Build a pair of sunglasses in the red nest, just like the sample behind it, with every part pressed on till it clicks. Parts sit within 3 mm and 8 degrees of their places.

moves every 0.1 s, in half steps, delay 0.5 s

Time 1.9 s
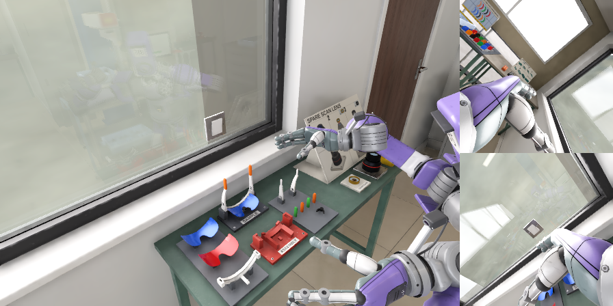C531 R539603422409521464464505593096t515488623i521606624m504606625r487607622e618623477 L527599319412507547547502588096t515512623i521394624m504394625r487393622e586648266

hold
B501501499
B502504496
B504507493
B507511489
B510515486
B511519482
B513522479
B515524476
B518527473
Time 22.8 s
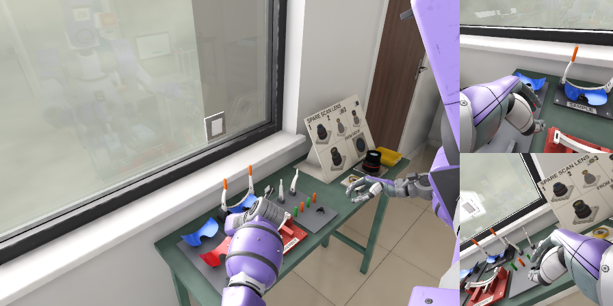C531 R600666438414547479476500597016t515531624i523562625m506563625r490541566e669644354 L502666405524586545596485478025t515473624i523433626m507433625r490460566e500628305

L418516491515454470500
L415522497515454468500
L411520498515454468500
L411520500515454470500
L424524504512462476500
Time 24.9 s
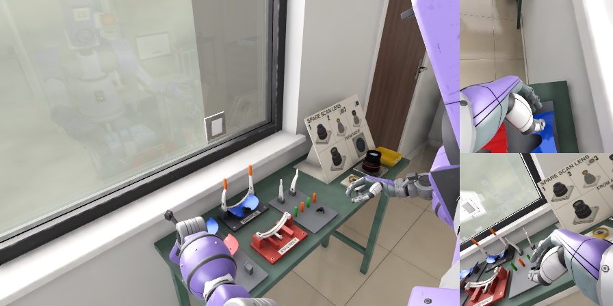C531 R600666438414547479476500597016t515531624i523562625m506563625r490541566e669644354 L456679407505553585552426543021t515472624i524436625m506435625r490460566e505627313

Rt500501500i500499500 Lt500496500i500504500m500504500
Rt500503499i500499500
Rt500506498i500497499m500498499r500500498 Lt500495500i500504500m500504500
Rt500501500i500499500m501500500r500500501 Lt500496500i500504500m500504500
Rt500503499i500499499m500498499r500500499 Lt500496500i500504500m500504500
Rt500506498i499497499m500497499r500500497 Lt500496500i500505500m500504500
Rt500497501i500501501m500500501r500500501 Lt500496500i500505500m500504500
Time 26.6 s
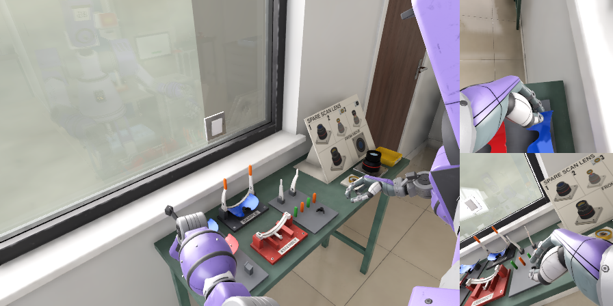C531 R599666438416550476472498596012t515533624i523561626m506560625r490541566e669643356 L456673407505553585552426543000t515460624i524448625m506446625r490460565e504626312

R474496498517472484500 L609502478e526538474
R474496498515472484500 L608502494500500498500i498505498r500499498e531530495
R476496498515472484500 L611502513501500496500e538524516
R476496498515472484500 L605504526r500499498e541518533
R474496498517472484500 L606502533e544514541
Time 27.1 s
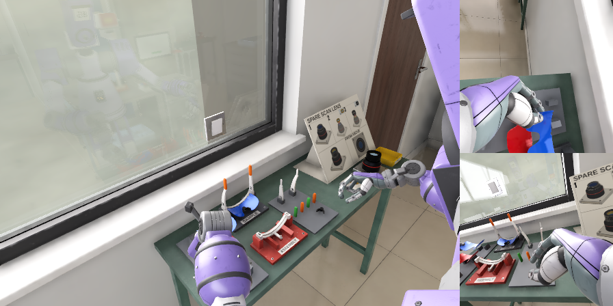C531 R593665437432564465449492586013t515533624i523561626m506560625r490541566e669639367 L474667399504553585552426544000t515460624i524448625m506446625r490460560e503636298

R472496498517472484500 L602504532498500498500e546512542
R472496496515472484500 L583512527e541510533
R474496496515472484500 L561522522500500498500
R474496496517472484500 L533538511
R474496496517474484500 L512544502
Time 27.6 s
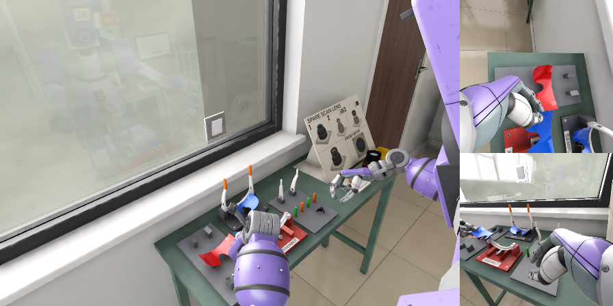C531 R587665437453578460427490567013t515533624i523561626m506560625r490541566e668634379 L503667399506553585550425543000t515460624i523448625m506447625r490458557e512644298

R474496496514474486500 L500528498
R476496496512476488500
R484498498509482491500
R492500499507490495500 L500502500
hold
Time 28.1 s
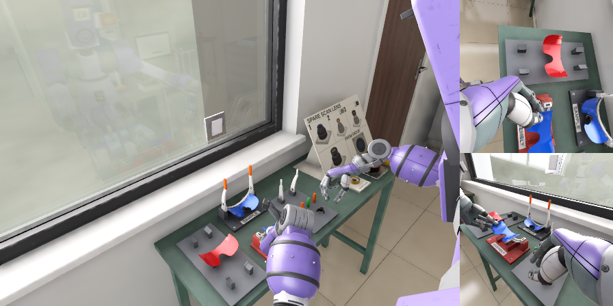C531 R580664436479591464409495542013t515533624i523561626m506560625r490541566e663626393 L523674405506553585549424544000t515460624i523448625m506447625r490458556e523648305

L500500500
hold
hold
L500506500502498498500
L500512500505496497500
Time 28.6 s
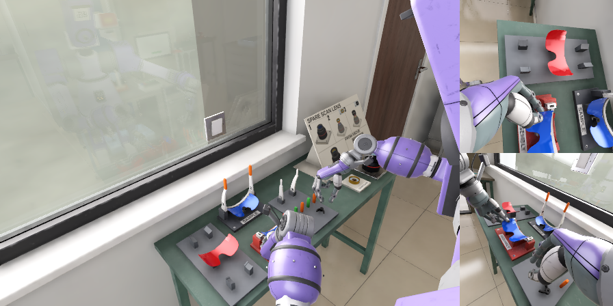C531 R576664436492595470404500526013t515533624i523561626m506560625r490541566e659623398 L523676405507553585549424543000t515460624i523448625m506447625r490458556e523648304

L500516500505498497500
L500516500
L498514500
L500510500
hold
hold
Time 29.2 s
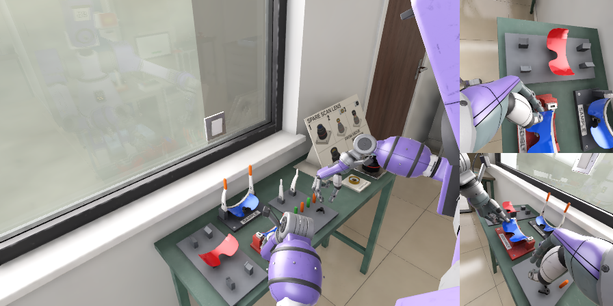C531 R576664436492595470403500526013t515533624i523561626m506560625r490541566e659623398 L523677405506551586547423543000t515460624i523448625m506447625r490458556e524649303

hold
R484500496504492501500 Lt501493498i499503499m500504498r500499500
R471500491508482501500 Lt500498499i500501499m500501499
R459498488512476500500 Lt500501500i500499500m500499500r500501500
R456498485514474500500 Lt500501500i500499500m500498500r500501500
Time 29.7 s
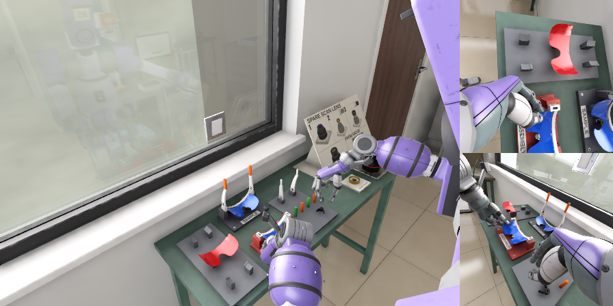C531 R576664435492595470404500526013t515533624i523561626m506560625r490541566e659623398 L523680405506550586547422542000t515460624i523448625m506447625r490458556e524650302

R452498482516472502500 Lt500501500i500498500m500498500
R452500482516470504500 Lt500502500i500497500m500497500
R452502482514472502500 Lt500506500i500493500m500494500r500500502
R454502483512476502500 Lt500507500i500492500m500494500r500501505
R454502481512476502500 L499494492t500505500r500502506e491498495
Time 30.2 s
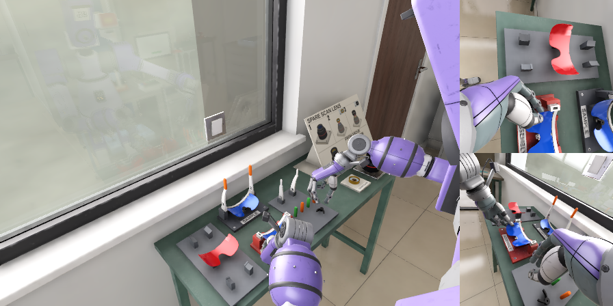C531 R571664434495597474401499515013t515533624i523561626m506560625r490541566e655624401 L523680405506550586547422542000t515461624i523447625m506446625r490457556e525650302

R453502479512476502500 L499488480r500502506
R451502478512478502500 L497482467r500501505
R449504476512480502500 L494478461498502500500
R449504474510480502500 L482484471494518497500
R448506472510480502500 L466492485491536495500
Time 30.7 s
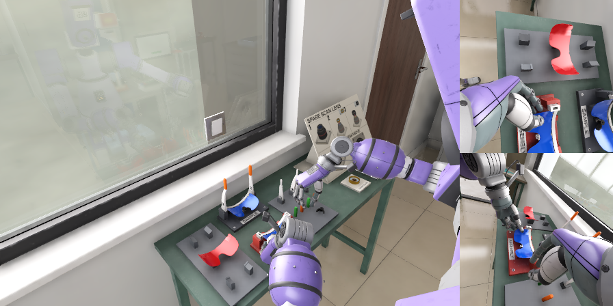C531 R558664430499599487401497489013t515533624i523561626m506560625r490541566e644627404 L523680405506550586547422542011t515466624i523441625m506440625r490458558e525650302

R447508474510482504500 L457494489491544493500e440468481
R451510476510482504500 L454494485493546491500
R459518479508484501500 L452490480500550490500r500500501
R468528483506488501500 L451488478506550489500
R481536489504494501500 L451488478514548490500
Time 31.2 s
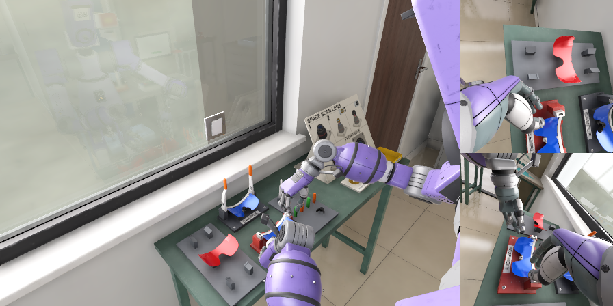C531 R544665424499600498405499468013t515533624i523561626m506560625r490541566e632631406 L521676397511552585548423541016t515469624i523438625m506438625r490460565e520650296

R493542495 L449488476519548493500
R500542498 L451486474527544498500
R500538500 L450484472532542503500
R500524500 L450486472537538508500
L452486472543536513500
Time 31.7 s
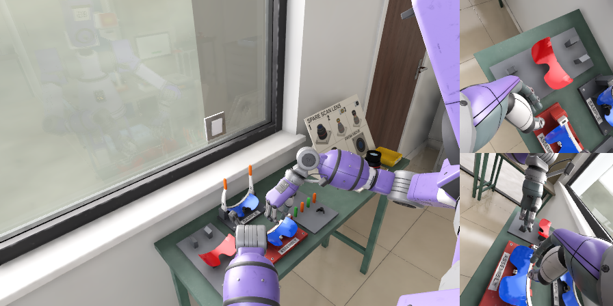C531 R532669419498600505411500454013t515533624i523561626m506560625r490541566e621634405 L511674392549552570556420521016t515469624i523438625m506438625r490460566e506642290

L454486473545532521500
L454486473548528528500
L456486473548524532500
L456488473545518535500
L457486475545514539500
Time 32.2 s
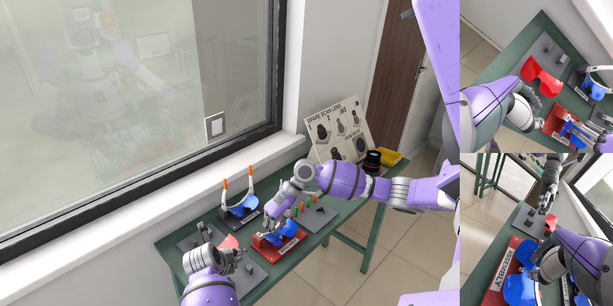C531 R531679418498600506411501454013t515533624i523561626m506560625r490541566e620637403 L498670385575536555555420476016t515469624i523438625m506438625r490460566e499638280

L459486475542512543500
L465490478538508542500
L469492481534504540500
L481494489520502525500
hold
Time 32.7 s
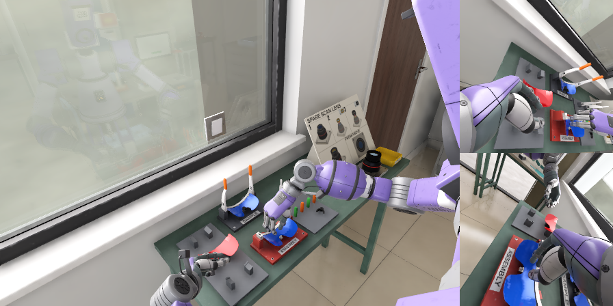C531 R531679418498600506411501454013t515533624i523561626m506560625r490541566e620637403 L486666378580533550560455434016t515469624i523438625m506438625r490460566e500640272

L500500500
L500502500
R500502500
R500510500
R502518502502498502500
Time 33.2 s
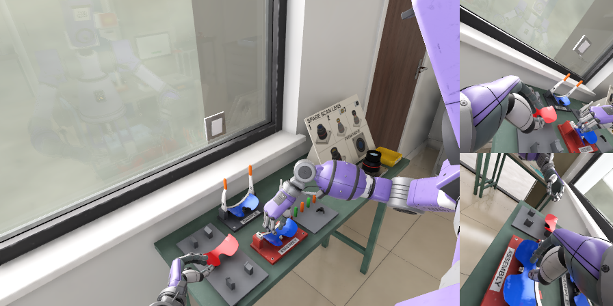C531 R531679418498600506411501454013t515533624i523561626m506560625r490541566e620637403 L476663373570542557563500422016t515469624i523438625m506438625r490460566e504644268

R502520502
R500520502
R500520500
R502526500i500502500
R504530503i501504501
R506532503i501505501
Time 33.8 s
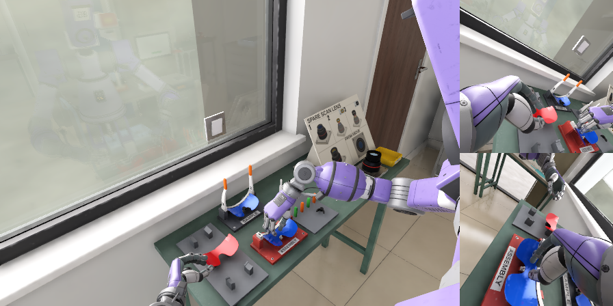C531 R531681418497600506412500453013t515533624i523561626m506560625r490541566e620637402 L476663373570542557563500422016t515469624i523438625m506438625r490460566e504644269

R506532503i501505502
Ri501506502
hold
Ri501507502m499501500
R506530503t500496500i501510502m499504500
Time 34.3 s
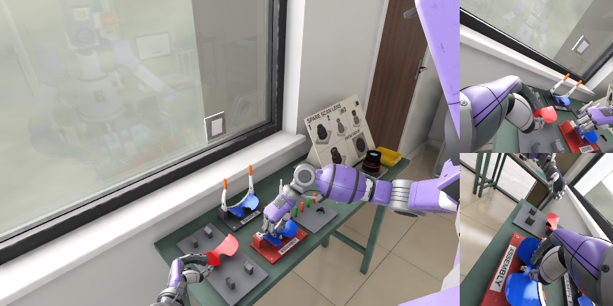C531 R531683418495600506412499453011t515533624i523558624m507560625r490541566e620638402 L476663372570542557563500422016t515469624i523438625m506438625r490460566e504644269

R506524503t500495500i501511503m499505500
R504514503t500494500i501512503
R504500503t500494501i502513504m500505501
R504486501500504498500t500494501i502513503m500504501
R508464499500520500500i502512502m500501500
R520450501500540500500t500501500i500502500m500498500
R537454508498558500500i499494499
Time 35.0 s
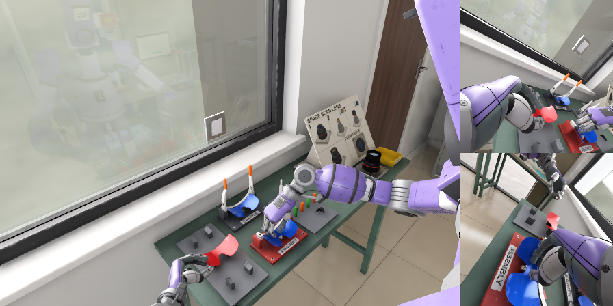C531 R531683418496600506412499453013t515533623i523559624m506562624r490541566e620638402 L476663372570542557563500422016t515469624i523438625m506438625r490460566e504644269

R548468516498568500500t500503500i499492499
R552482520498574500500i499494499
R555492523498576500500
R555498525498574500500
R557498527498574500500e531520468
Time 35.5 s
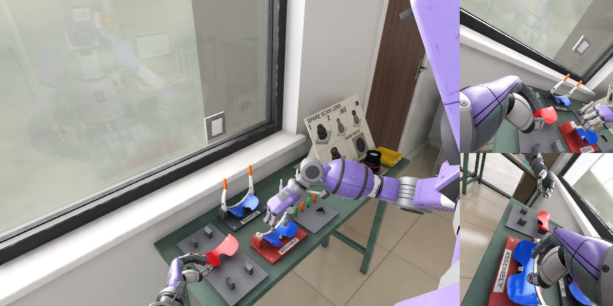C531 R535674419498600506404500472026t515527624i525572627m506565625r490541566e625637403 L476663373570542557563500422016t515469624i523438625m506438625r490460566e504644269

R556500531498576500500
R554500533498576500500
R551500538498576500500
R550504542498576500500
R548504546500576500500
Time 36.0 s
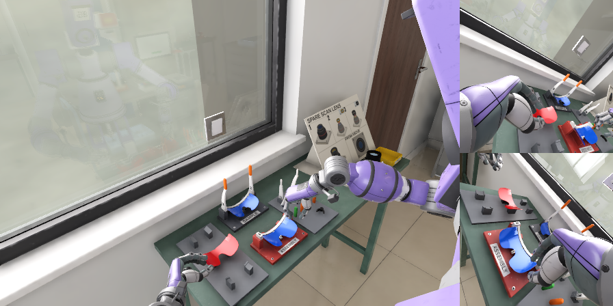C531 R549671425502600505408500539020t515530624i523564626m506564625r490541566e641637398 L476663373570542557563500422016t515469624i523438625m506438625r490460566e504644269

R545506547500574500500
R545506551500576500500
R543508549500574500500
R540522545500568502500
R533538535498556500500
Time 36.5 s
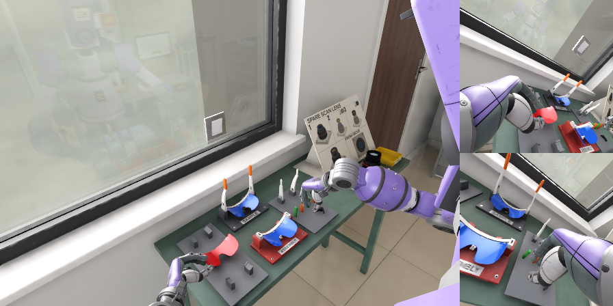C531 R564670434502600501456500590020t515530624i523564626m506564625r490541566e643643390 L476663373570542557563500422016t515469624i523438625m506438625r490460566e504644268

R519546521498536500500
R509548509500520500500
R502532500
R500512498500502498500
R500502500
